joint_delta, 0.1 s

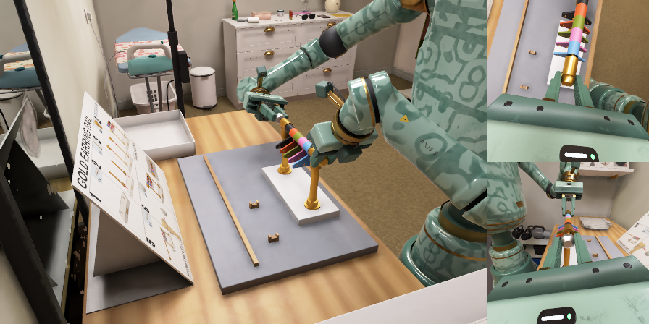R joints 15 59 -31 73 -60 107 -163, 366 -316 1012, 3 100 0, 96 -2 27, 24. L joints 46 13 -58 106 88 -96 9, 373 -83 1015, -2 -58 -81, -100 3 0, 24. Torso joints 426. Base. Camera 732 465 1387, -28 -81 -51, -94 34 -2

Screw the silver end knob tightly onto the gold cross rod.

R496499502508503489506494 L499500501501499501499490 B500500500
